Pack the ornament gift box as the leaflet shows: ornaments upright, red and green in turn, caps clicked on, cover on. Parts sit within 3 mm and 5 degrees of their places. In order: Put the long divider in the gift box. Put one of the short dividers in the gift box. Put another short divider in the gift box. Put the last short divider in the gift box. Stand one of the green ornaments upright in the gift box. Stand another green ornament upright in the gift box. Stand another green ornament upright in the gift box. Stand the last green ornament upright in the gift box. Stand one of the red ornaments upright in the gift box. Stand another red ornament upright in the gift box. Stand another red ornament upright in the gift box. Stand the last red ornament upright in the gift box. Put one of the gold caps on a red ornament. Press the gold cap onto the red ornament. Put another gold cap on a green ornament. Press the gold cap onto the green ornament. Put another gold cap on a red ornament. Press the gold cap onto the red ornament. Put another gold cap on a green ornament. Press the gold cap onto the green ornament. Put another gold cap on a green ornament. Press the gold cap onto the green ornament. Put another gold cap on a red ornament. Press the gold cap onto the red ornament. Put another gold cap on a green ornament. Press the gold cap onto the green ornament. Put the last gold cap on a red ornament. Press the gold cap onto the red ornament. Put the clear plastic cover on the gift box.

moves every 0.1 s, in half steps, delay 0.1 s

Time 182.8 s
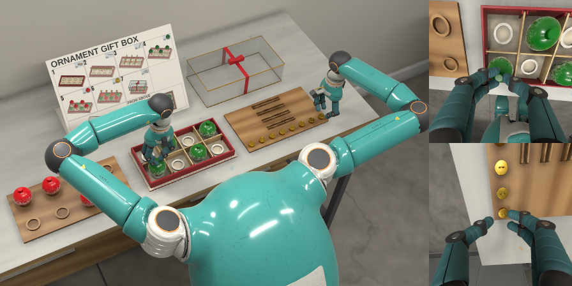C552 R612875581500600501453499588023t500479645i512520646m488519646e658810522 L473866520494600498588506547004t500511646i512490647m488491646e416811477

L500510500t500492497i500506498m500505498
Lt500497499i500502499m500502499
Lt500501500i500499500m500499500
Lt500502500i500498500m500498500
Lt500504500i500497500m500497500
Lt500504500i500496500m500496500
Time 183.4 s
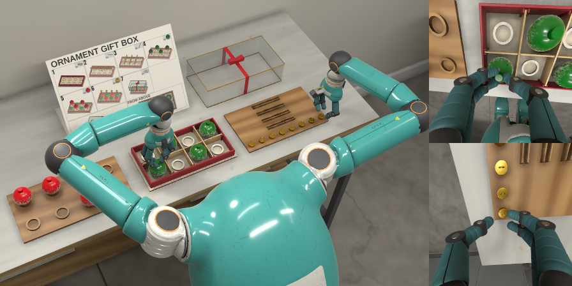C552 R612875581500600501453499588023t500479645i512520646m488519646e658810522 L473867520494600498588506547007t500513646i512489647m488489647e416811477

Lt500508500i500490500m500491500
Lt500506500
Li500495500m500495500
Lt500501499
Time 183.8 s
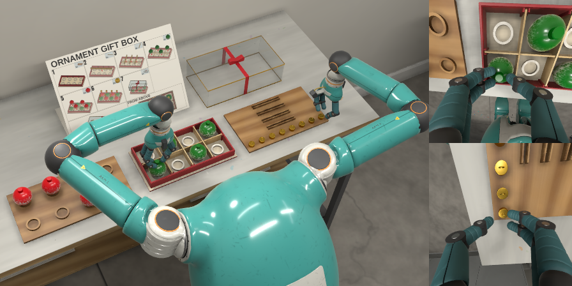C552 R612875581500600501453499588023t500479645i512520646m488519646e658810522 L473867520494600498588506547020t500520646i512482647m488483647e416811477

hold
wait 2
L500484500
L496468498
L481462490
